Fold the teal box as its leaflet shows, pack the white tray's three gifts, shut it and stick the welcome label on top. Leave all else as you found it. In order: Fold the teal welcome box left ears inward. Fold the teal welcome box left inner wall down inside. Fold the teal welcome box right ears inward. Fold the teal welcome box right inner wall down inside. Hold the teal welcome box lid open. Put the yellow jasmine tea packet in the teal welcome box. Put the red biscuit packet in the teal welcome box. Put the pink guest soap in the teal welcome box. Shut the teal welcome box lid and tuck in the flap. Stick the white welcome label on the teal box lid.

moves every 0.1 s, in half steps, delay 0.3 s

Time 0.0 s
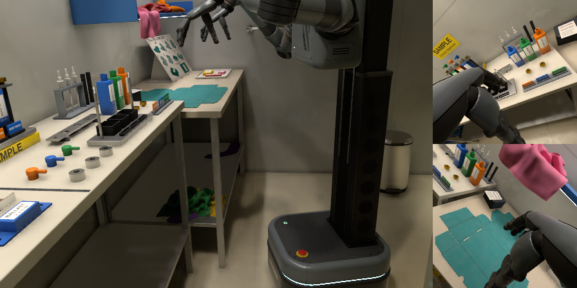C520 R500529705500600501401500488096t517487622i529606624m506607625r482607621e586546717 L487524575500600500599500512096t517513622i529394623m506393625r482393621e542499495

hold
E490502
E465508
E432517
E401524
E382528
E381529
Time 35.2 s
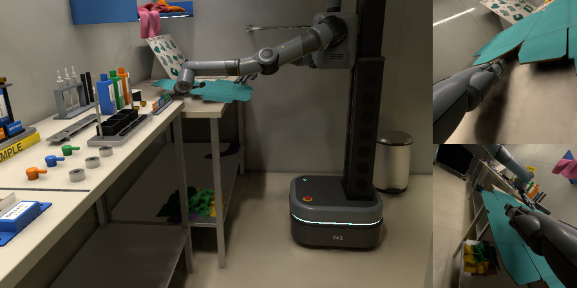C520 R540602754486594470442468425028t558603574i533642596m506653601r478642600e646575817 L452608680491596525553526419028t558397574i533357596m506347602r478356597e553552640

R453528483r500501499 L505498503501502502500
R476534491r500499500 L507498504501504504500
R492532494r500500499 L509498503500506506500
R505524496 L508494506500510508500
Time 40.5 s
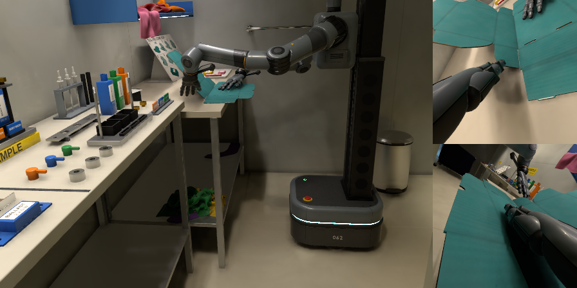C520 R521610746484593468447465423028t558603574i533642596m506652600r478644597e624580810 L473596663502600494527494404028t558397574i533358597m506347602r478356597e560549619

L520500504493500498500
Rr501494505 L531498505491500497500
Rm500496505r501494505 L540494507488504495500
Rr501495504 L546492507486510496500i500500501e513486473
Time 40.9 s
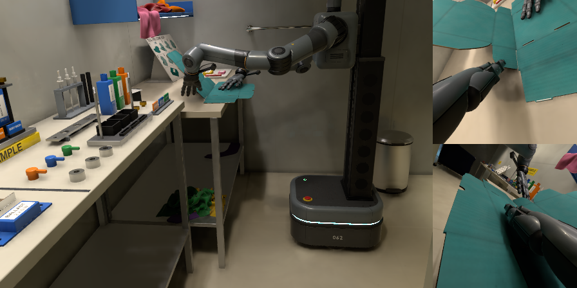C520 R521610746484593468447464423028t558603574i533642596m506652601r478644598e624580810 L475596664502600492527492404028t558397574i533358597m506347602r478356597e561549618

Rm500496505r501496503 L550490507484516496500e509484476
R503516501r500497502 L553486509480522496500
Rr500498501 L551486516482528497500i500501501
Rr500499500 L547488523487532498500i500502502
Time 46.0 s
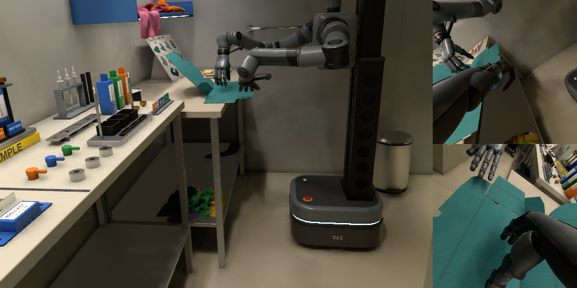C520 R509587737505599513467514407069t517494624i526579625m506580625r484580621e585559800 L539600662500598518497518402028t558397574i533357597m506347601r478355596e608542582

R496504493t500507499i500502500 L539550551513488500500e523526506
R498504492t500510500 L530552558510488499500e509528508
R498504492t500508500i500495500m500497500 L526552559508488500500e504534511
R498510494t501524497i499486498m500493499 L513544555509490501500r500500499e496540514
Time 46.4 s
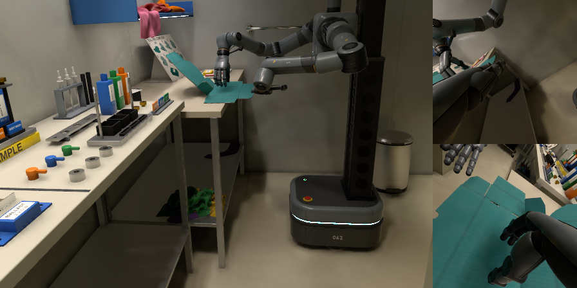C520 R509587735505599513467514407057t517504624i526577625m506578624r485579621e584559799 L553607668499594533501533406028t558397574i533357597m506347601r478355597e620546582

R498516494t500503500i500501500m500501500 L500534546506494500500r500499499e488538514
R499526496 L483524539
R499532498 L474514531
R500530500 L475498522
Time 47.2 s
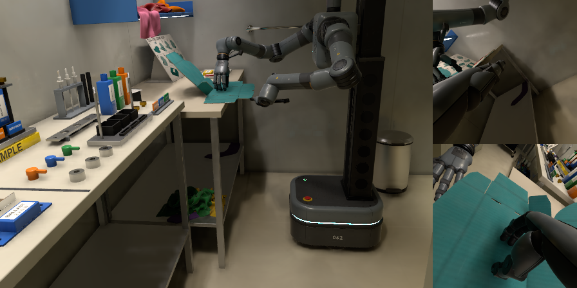C520 R508593733504599512467513406044t517516624i526576624m506577624r485579621e585561797 L554620687496591541510541409028t558397574i533357597m506347601r478354596e615560587

R502530506i501507502m500505502 L482448503
Ri501508502 L472448504r500499499
Ri501509502m500506502 L462450505r500499498
Ri501509501m500506502 L450458507r500497496
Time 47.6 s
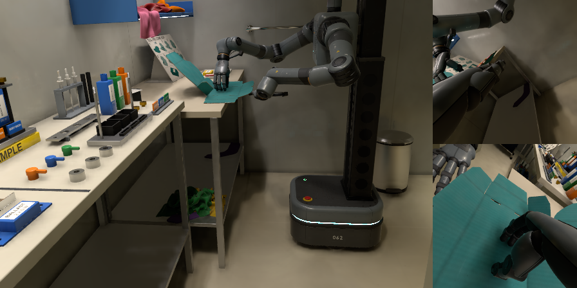C520 R508593732503599511467511406043t517515624i526574624m506576624r485579621e585561798 L552613688496591540510541409028t558397574i533357597m506347601r478357598e614556586

Ri501510501m500506502 L440470508503498501500r500497495
Ri501510501m500507502 L432484510r500497496
Ri501511501 L430498509502498499500r500496495
Ri501511501 L437510507499498498500r500496495
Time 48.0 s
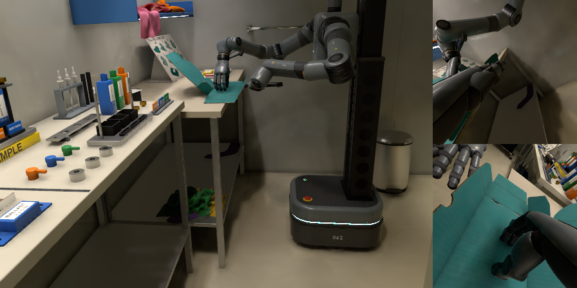C520 R508593733503599510467511406044t517515624i526575624m506576624r485579621e585562798 L546603689496592540510540409028t558397574i533357597m506347601r479360602e608555586

Ri501512501m500507502 L453516504r500496496
L481510500r500497497e489498504
Ri501513501m500507502 L509502495r500498497
L537496493r500498498
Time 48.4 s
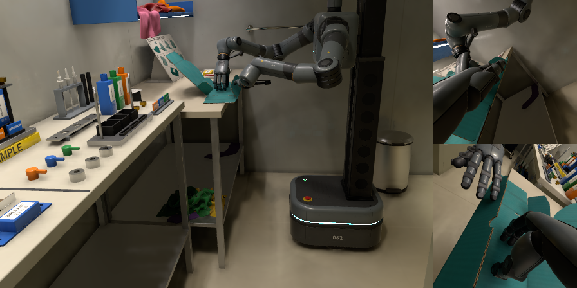C520 R508593733503599510467511406045t517515624i526576624m506577624r485579621e585562798 L533601691495591541509541409028t558397574i533357597m506347601r478358598e600560591

Ri501513501m500508502 L555500489r500498498
Ri501514501 L560510486r500499499
Ri501514500 L554520479
L534520462495500497500
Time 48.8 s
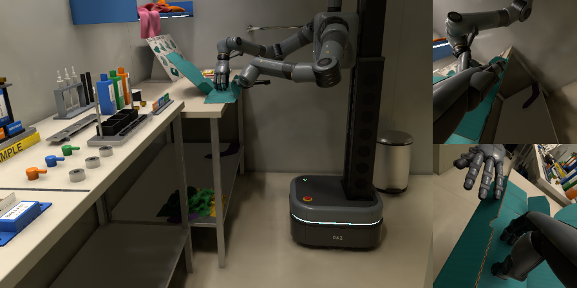C520 R508593733503599510467511406045t517515624i526576625m506578624r485579621e585562798 L535600691495591541510541409028t558397574i533357597m506347601r478354593e601558590

Ri501514500 L514514443491500497500r500503504
Ri501514500 L497506428487500498500
Ri501515500 L487500418484500496500e520452483
L484498415484500496500e517452486
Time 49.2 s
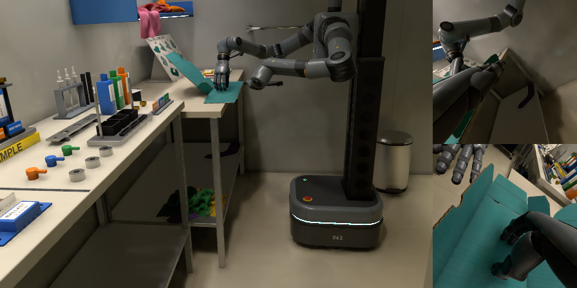C520 R508593733503599510467511406046t517515624i526577624m506579624r485579621e585562798 L547602686495592539510540409028t558397574i533357597m506347601r478353592e611552585

L486498421484500496500
L487500439489500497500
Ri501515501 L489500457491500499500
L491502478
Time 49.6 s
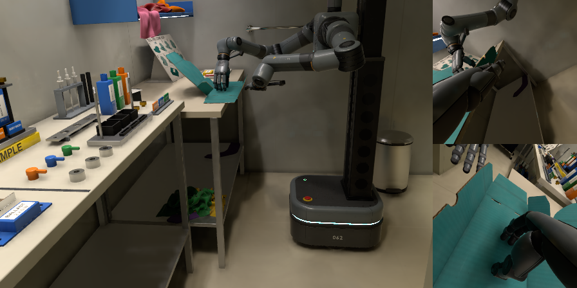C520 R508593733502599510467511406046t517515624i526578624m506579624r485579621e585562798 L547602668496595529511530405028t558397574i533357597m506347601r478356596e617543581

hold
L494504500499500498500
hold
Rm500506502
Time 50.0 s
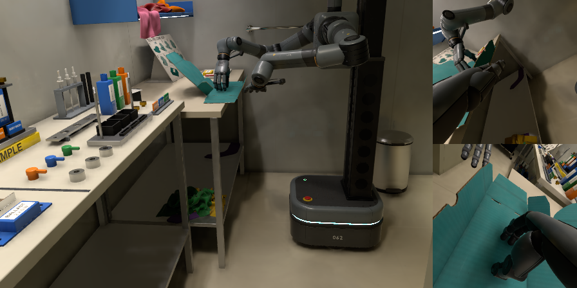C520 R508593733502599510467511406046t517515624i526578625m506579624r485579621e585561798 L546602659496597523511523403028t558397574i533357597m506347601r478356596e619539580

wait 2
L494504500
L491506499
Ri501515500
hold
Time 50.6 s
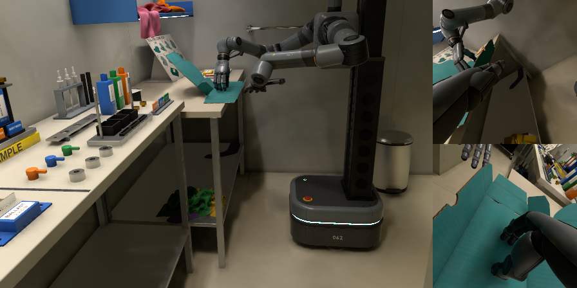C520 R508593733503599510467511406047t517515624i526578625m506579625r485579621e585561798 L545602659497597523511523403028t558397574i533357597m506347601r478356596e619539580

hold
Rm500506502 L483504493497502499500
L471506488493504498500
L457504490489506497500
Ri501516499 L448498495485508498500
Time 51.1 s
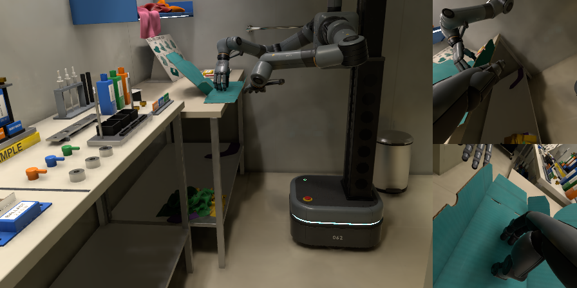C520 R508593733503599510467511406047t517515624i526578625m506579625r485579621e585561798 L545602658497597523511523403028t558397574i533357597m506347601r478356596e619539580

L441490506480508498500
L442484516477506499500r500500501
Ri501513500 L443478524475506499500
Ri501512500 L445478525475506499500
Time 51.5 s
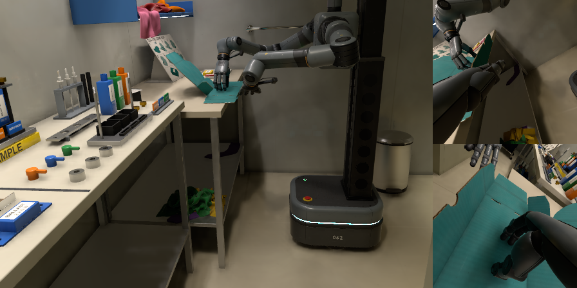C520 R508593733502599510467511406047t517515624i526578625m506579625r485579621e585561798 L538602656499599515507515401028t558397574i533357597m506347601r478356597e610540582

L446480529477506499500
Ri501511501 L447480531477508499500r500499499
Ri501510501 L450480536477508499500
L454482541479510500500m500499499r500498497
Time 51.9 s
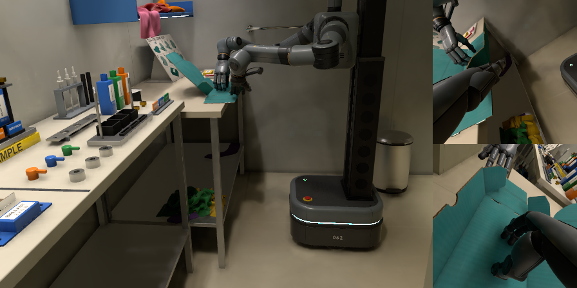C520 R508593733502599510467511406048t517515624i527581624m506578624r485579621e585561798 L526598660500600496502496400028t558397574i533357597m506347601r478356598e595542587

Ri501510500 L460486546482510501500
Ri501509500 L463488549484510501500m500498498
L467492550488508502500m500498498r500499498
Ri501508500 L469496549494508500500m500500499r500499498
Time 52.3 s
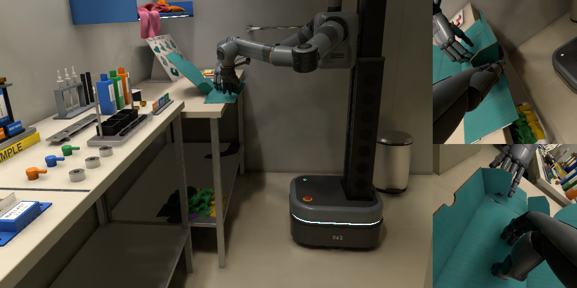C520 R508593733502599510467510406048t517515624i527581625m506578625r485579621e585561798 L516593666499598479495479402028t558397574i533357597m506348602r478355597e579546596

Ri501508501 L476502539498506501500i500498498m500499499r500498497
L481504527500504500500r500498497
Ri501507501m500508502 L489504512i500498498m500498498
Li500500499m500499499
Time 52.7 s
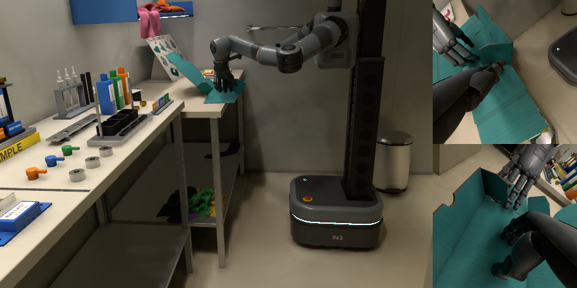C520 R508593733502599510467510406047t517515624i527581625m506578625r485579621e585561798 L510591676497595470489470405028t558397574i533359598m506346601r478358600e567547608

Ri501507501
Ri501506501
L497504497500500500500i500499498
L504504486500498500500i500499499
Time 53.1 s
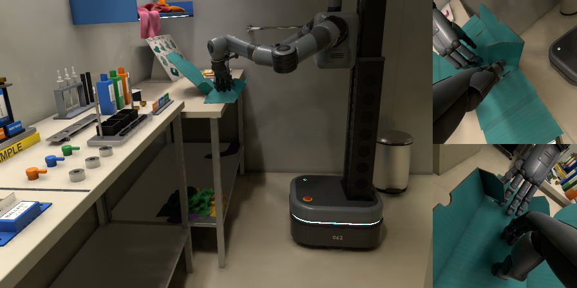C520 R508593733503599510467510406047t517515624i527580625m506578625r485579621e585561798 L508591680496595470488470406029t558397574i533357597m506345600r478358601e565547611

Ri501506500 L511504469502496499500i500499499
L524510449508492500500i500499499
Ri500505500 L533518431516488499500i500499500
L542528420529486497500i500500501
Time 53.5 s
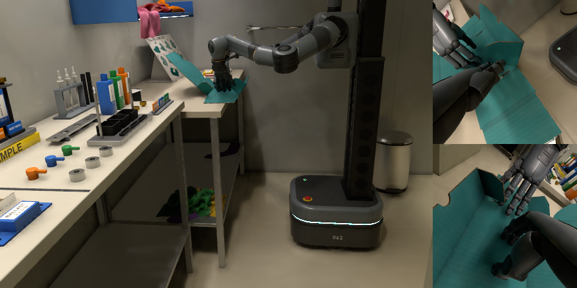C520 R508593733503599510467510406047t517515624i527580625m506578625r485579621e585561798 L508591679496595470488469405029t558397574i533357596m506345599r478358601e566547610

L552536417539486496500i500500499
L559538427546488499500i500500499e618468428
Ri500504501m500508502 L565544440548488500500e614458442
L569554458548488500500i500500501e603480462
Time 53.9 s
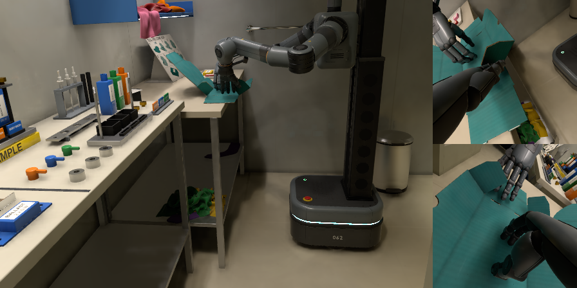C520 R508593733503599510467510406047t517515624i527579625m506578625r485579621e585562798 L516594666498598482497482402029t558397574i533357597m506345599r478358601e581546595

L565564474551490501500i500500501e595524481
Ri500504500 L550578491551490503500
L528590510551492503500
L504586526542494502500
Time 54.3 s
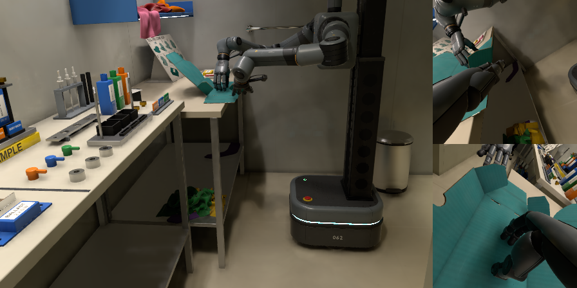C520 R508593733502599510467510406047t517515624i526579625m506578625r485579621e585562798 L531602655498599517505517402029t558397574i533357596m506345599r478358601e605540583

Rm500509502 L484568536532496501500
Ri500504501 L466538540521498500500
Ri500503501 L456512534511500501500e462530526
L461490522504504501500
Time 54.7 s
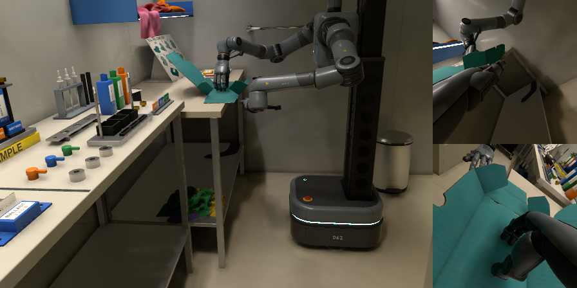C520 R508593733502599510467510406046t517515624i526579624m506578624r485579621e585562798 L538618657493586551510552415029t558397574i533357597m506345600r478358601e618560587

L470474511500506500500
L480460504497508499500
L484450503497512499500m500501501
Ri500502501 L487442504493514498500
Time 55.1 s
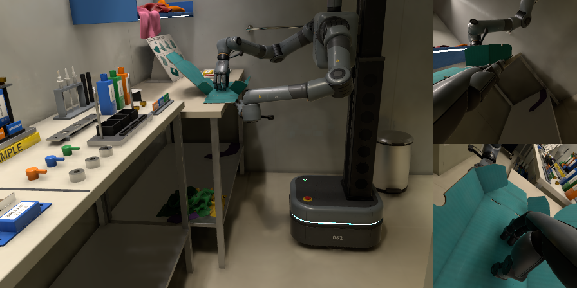C520 R508593733502599510467510406047t517515624i526579625m506578624r485579621e585561798 L531621664492579560509561421029t558397574i533357597m506345600r478358601e612569593

L487434504487514500500m500497496
Rm500510502 L489432505485512500500m500496494e473454481
L491438505487508500500m500495493e478456484
R501530504 L490460486491506499500m500495494e486470490
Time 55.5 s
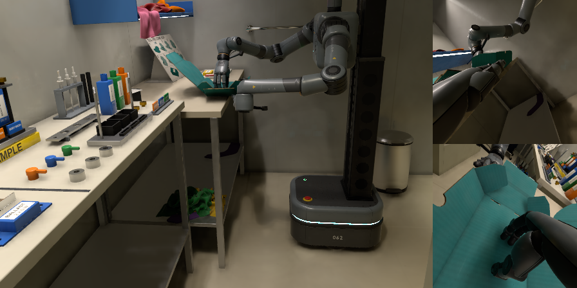C520 R508593733503599510467510406047t517515624i526579625m506578624r485579621e585562798 L529611665498582558503558418026t558397574i533357597m506352607r478358601e607564592

R501524504 L488486462498506499500m500495494e494486495
R501504504507502496500 L488516439m500497497
R501480504507504496500 L485536423500502500500
R511450503502516499500i500499500m500506501 L487542416m500500501
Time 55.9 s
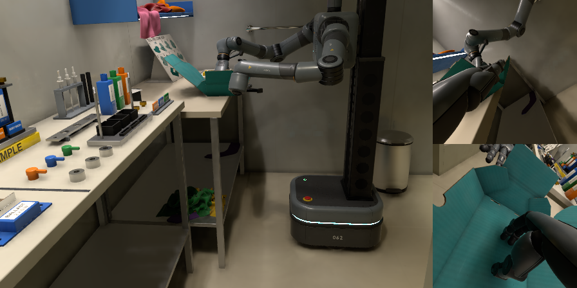C520 R508593733503599510467510406047t517515624i526579625m506579625r485579621e585562798 L527598664501587549496549413027t558397574i533357597m506349603r478358601e602556588

R526428503497532503500i500498499m500497499 L487534416498500499500
R544428505494550506500i500497499m500492498 L481502426492502500500e483484499
R552434505490564507500 L471462440486502502500
R557452503490570507500m500495500 L460426458480502502500
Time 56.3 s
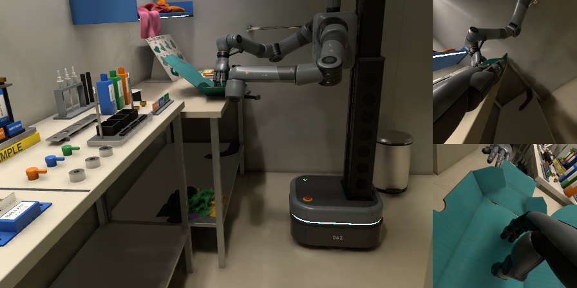C520 R508588733504599511462512408052t517515624i527581626m506587626r485579621e585560799 L524604649502587549495549413028t558397574i533357597m506346600r478359601e602557589

R559472501492572507500m500498500 L454406472475504501500
R556494498495572506500 L457408482477504501500
R555512494497570503500 L463426488481502500500
R553522490499570503500 L477454493487500500500
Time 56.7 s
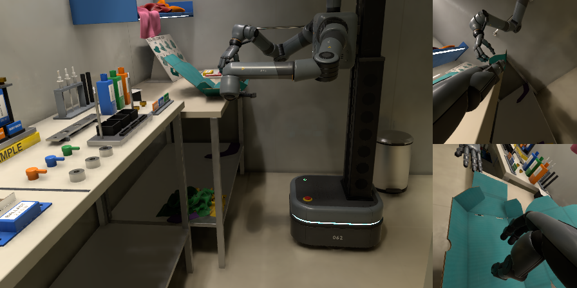C520 R519574733501600503426502433047t517515624i526578625m506580625r485579621e594563807 L518597635502591541493541409028t558397574i533357597m506347601r478359601e597551588

R551524490499570503500 L488478495494500502500
R542520493501556502500 Le496490499
R530516495501540502500
R516510497502522499500
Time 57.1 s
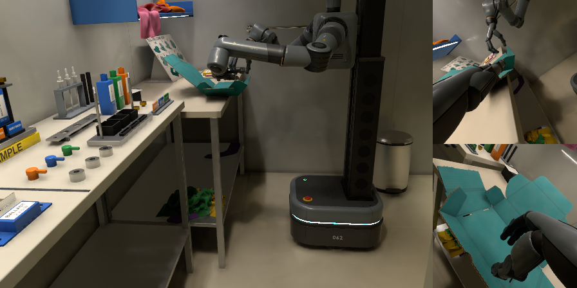C520 R531575732496600500402496481047t517515624i526578625m506579625r485579621e600570807 L510581631503596528492528404028t558397574i533357597m506347601r478358601e590544589

R506506500502508499500
hold
hold
hold
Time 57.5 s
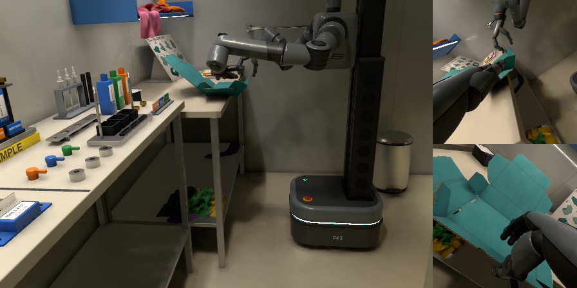C520 R538578731493600500401493512047t517515624i526578625m506579625r485579621e600574802 L510581631502596527491527404028t558397574i533357597m506347601r478358601e590542589

hold
L502500499
L504498501
L504496501
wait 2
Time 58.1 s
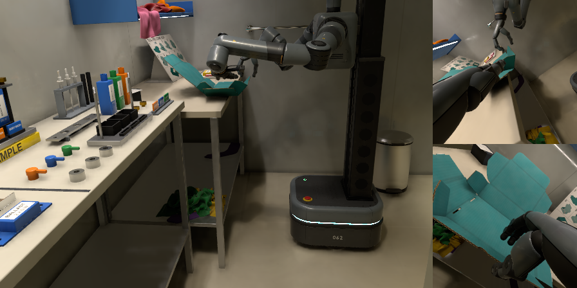C520 R538578731493600501401493513047t517515624i526578625m506579625r485579621e599574802 L510581631502596527491527404028t558397574i533357597m506347601r478358601e590542589

hold
Lt501501500i500501500r500497497
Lt513512507i499507508m500504505r500498498
Lt522539524i498516515m500517514r501505505
Lt508569542i497525521m500528519r502521516
